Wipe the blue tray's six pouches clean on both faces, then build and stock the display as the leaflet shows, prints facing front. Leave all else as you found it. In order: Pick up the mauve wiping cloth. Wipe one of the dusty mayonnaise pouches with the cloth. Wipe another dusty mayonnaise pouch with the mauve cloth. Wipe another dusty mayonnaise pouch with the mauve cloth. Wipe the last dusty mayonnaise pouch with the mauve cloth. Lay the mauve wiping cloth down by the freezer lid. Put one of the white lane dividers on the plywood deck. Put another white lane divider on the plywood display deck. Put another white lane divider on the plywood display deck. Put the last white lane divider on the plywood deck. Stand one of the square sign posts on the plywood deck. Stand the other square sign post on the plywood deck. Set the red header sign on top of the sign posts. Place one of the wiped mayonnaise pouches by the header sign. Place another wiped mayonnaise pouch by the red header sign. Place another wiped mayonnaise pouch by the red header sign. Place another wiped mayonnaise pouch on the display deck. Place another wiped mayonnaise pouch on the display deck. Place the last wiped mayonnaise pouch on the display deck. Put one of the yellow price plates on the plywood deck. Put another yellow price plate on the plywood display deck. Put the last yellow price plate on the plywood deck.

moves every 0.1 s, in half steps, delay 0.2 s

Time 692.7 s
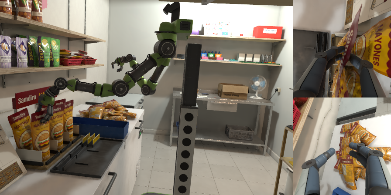C510 R429532826459563566589543515034t500474646i512525646m488525646e513570759 L361597568496593463401500512000t500510647i512500645m488496645e465549608

Lt500514499i500476502m500480501
Lt500520501i500478501m500480501
Lt500515501i500488501m500490501
Lt500505500i500496500m500497500
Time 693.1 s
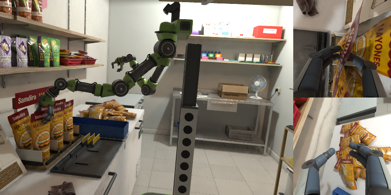C510 R429532826459563566589543515034t500474646i512525646m488525646e513570759 L361598568496593463401501512021t500520645i512482646m488481646e465549608

Lt500499500
Lm500501500
hold
hold
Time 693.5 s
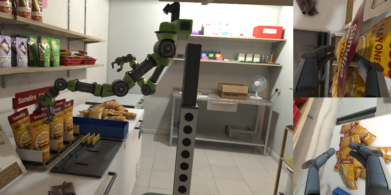C510 R429532826459563566589543515034t500474646i512525646m488525646e513570759 L361598568496593463401501512036t500528645i512474646m488474646e465549608

hold
hold
hold
L501500498
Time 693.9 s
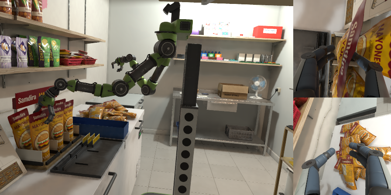C510 R429532826459563566589543515034t500474646i512525646m488525646e513570759 L361598568496593463401500512035t500526645i512474646m488475647e465549608

hold
hold
hold
hold
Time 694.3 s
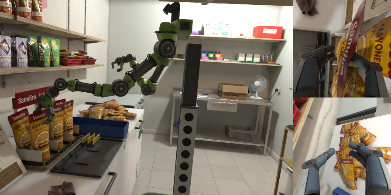C510 R429532826459563566589543515034t500474646i512525646m488525646e513570759 L361598568496593463401500512035t500526645i512474646m488475647e465549608

hold
hold
L503474505
L504448508
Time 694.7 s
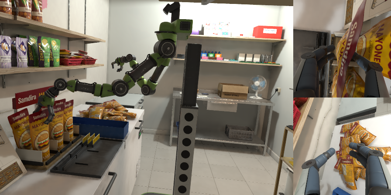C510 R429532826459563566589543515034t500474646i512525646m488525646e513570759 L361598568496593463401500512035t500526645i512474646m488475647e465549608

L504420514
L506404518
L508396519
L513396519
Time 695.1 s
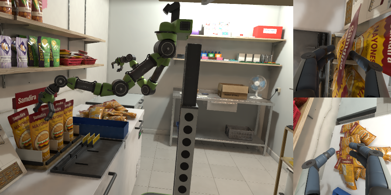C510 R429532826459563566589543515034t500474646i512525646m488525646e513570759 L361590569496593463401500512035t500526645i512474646m488475647e465549609

L539408512
L570424506t500496500i500504500m500504500
L600446505t500492500i500507500m500507500
L615460512t500495499i500504499m500504499
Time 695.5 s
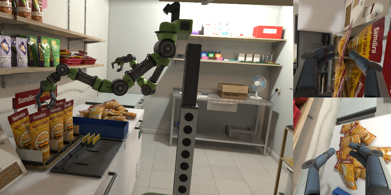C510 R429532826459563566589543515034t500474646i512525646m488525646e513570759 L365573572495593463401500512035t500526645i512475646m488475647e466550610

L612466538t500498500i500502500m500503500
L601464566501502498500t500495500i500504500m500505500
L593464585t500496501
L592464589t500496500i500504500
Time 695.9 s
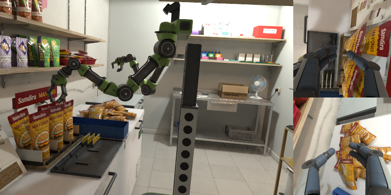C510 R430532826459563566589543515034t500474646i512525646m488525646e513570759 L382566576495593463401500512024t500521645i512479646m488480646e476560612

L596466587503500497500t500497499m500502499
L600466583t500491496i500507498m500507497
L602468574504498498500t500498500i500501500m500501500
L601472566504498498500t500496499i500503499m500503499
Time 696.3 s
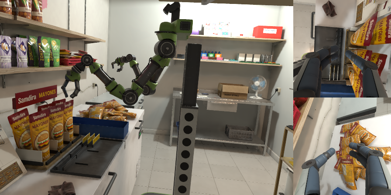C510 R429532827459563566589543514034t500474646i512525646m488525646e513570759 L397560590495593463401500514015t500516645i512483646m488485646e484565619

L586478553504498498500t500505502i500499501m500498502
L566484539i500499501m500498501
L541492523
hold
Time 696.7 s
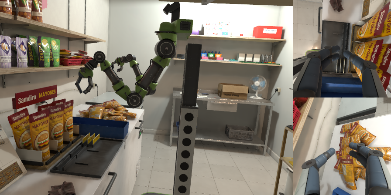C510 R430532826459563566589543515034t500474646i512525646m488525646e513570759 L413556601495594465401500513010t500513644i512486646m488486646e490569622

hold
hold
hold
L503498500
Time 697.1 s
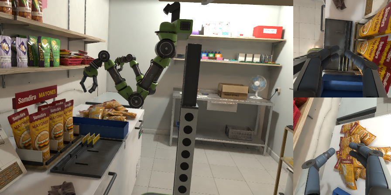C510 R429532827459563566589543515034t500474646i512525646m488525646e513570759 L416555603496594466401500513014t500516645i512485647m488485646e491570623

B500497500
B500488500
B500476500
L504496508500500500500 B500464500
